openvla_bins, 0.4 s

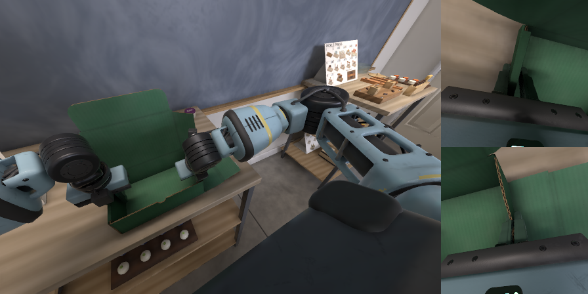R -93 84 512, -25 34 91, 87 -34 37, 3. L -297 156 428, -10 66 75, 86 -32 39, 19. Base. Camera 431, 0 -74 -68

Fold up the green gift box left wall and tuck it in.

128 128 128 128 128 128 1 127 126 126 133 134 124 19 128 128 128
